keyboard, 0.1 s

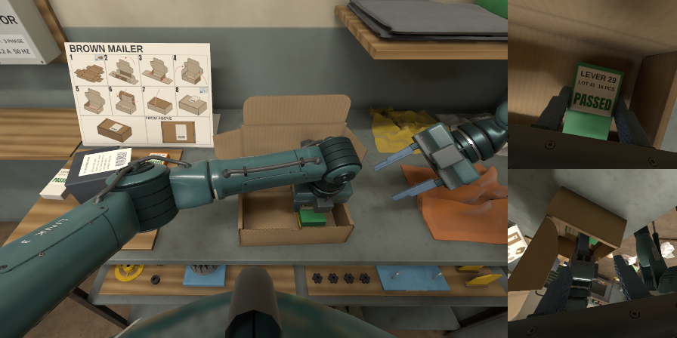R 266 360 318, -75 67 -3, 45 47 -76, 56. L 133 474 339, -1 97 26, 100 0 4, 56. Base. Head 0 46. Camera 514, 0 72 70, 100 0 0

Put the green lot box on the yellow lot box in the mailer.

L> z12
